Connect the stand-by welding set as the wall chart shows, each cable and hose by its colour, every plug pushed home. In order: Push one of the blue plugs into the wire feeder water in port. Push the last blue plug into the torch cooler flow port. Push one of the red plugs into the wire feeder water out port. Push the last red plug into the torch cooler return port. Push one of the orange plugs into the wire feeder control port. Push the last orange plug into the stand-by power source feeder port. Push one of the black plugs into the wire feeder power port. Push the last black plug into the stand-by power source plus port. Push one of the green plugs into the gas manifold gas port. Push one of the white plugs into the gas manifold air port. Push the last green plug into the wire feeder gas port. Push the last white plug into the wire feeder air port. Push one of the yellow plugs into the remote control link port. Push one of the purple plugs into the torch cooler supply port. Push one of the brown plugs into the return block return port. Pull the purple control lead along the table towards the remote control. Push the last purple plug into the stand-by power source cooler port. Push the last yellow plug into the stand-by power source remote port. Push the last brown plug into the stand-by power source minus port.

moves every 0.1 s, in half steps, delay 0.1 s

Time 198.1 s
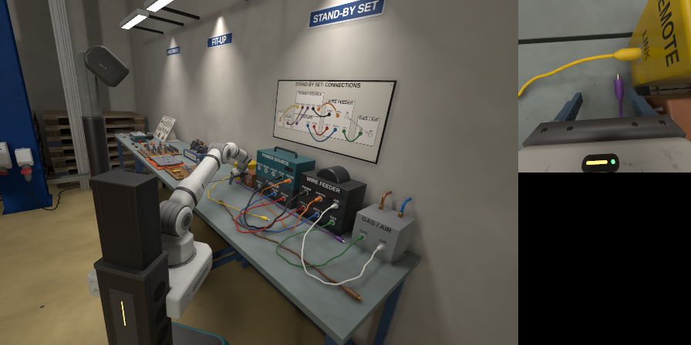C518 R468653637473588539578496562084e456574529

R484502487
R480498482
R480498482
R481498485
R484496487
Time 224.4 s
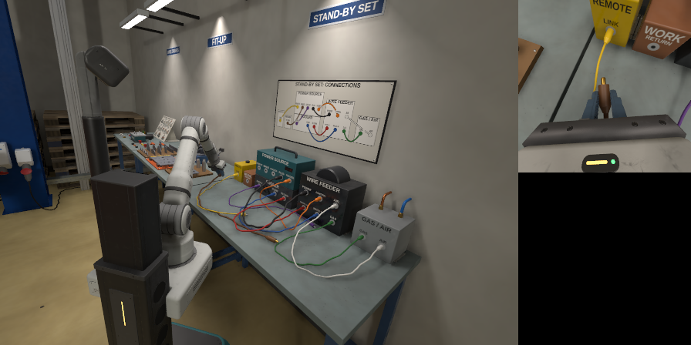C518 R450637622526584547587501450020e430544512

R590532502496536502500
R592534505496536502500
R584534510496532502500
R572530514496528502500
R555522515499520502500
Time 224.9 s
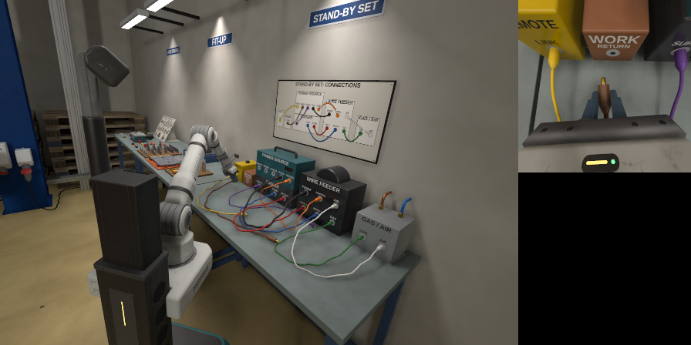C518 R473646624537587533567500425020e438555521

R536516514500512500500
R519508508500506500500
hold
hold
hold
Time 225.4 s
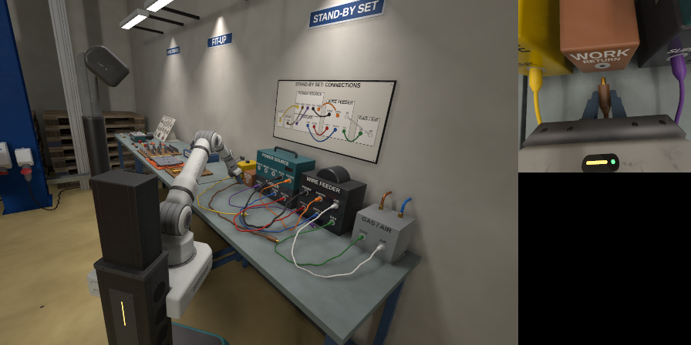C518 R478649626538587531562500422020e441559524

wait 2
R502498501
R505500503
R508500505499502502500
R510500507
R508498505
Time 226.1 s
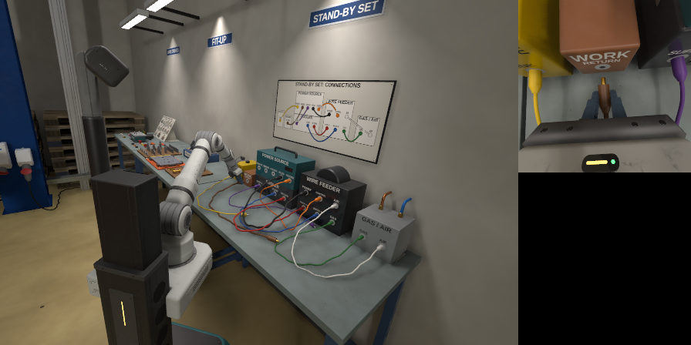C518 R479649627538588530562500421020e442561525

R508498505498500499500
R508498505
R508500505
R508498505
R510498507
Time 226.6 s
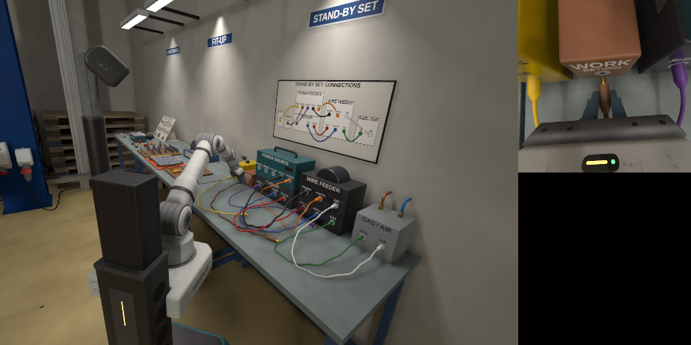C518 R481649628538588529562499421020e443563526

R510500507
R508500505
R508498505
R508500505
R510500507500502500500
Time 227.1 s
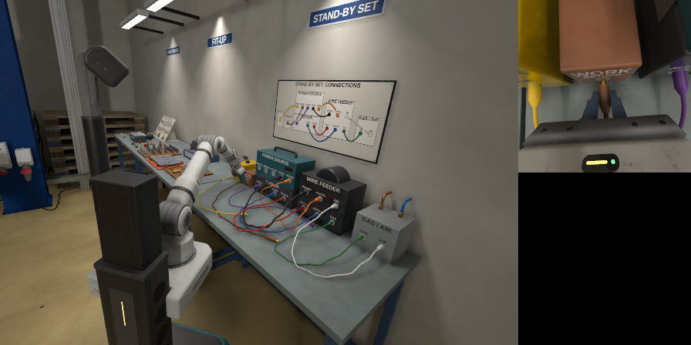C518 R483649630538588529562499421020e444565527

R512500508
R512500508
R513500509
R517500511
R518500512
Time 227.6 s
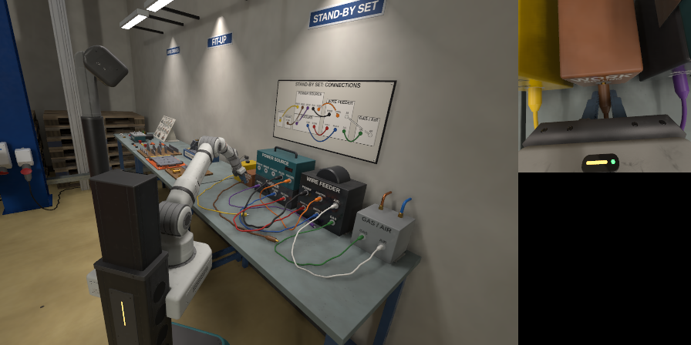C518 R485649631538588528561499421020e445567529

R518500512
R520500513
R522500514
R503502502503500499500
hold
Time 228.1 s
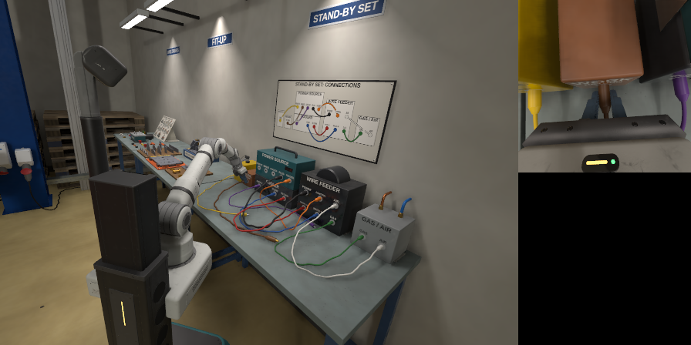C518 R485648632537588528562499421020e445568529

hold
hold
hold
hold
R500500500
hold
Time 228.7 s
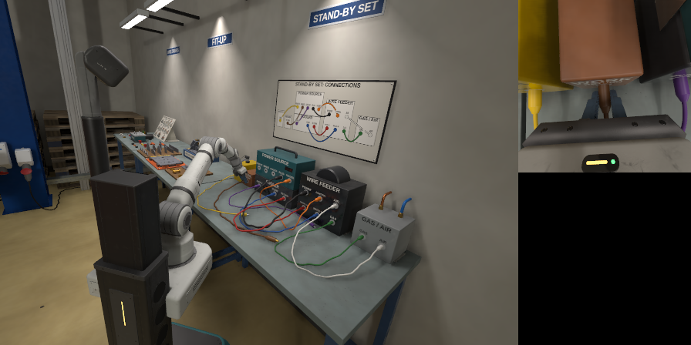C518 R485649632538588529562500421020e445567528

hold
hold
R500500500500500500514
hold
hold
hold
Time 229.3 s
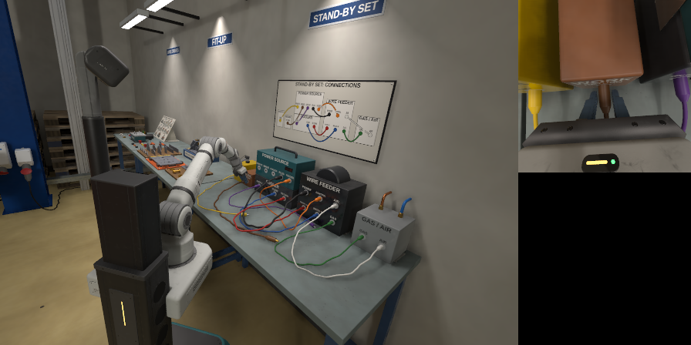C518 R485649632538588529562500421034e445567528

R500500500
hold
R499494497
R494482494
R488466485500502500491
R481450471500508500500
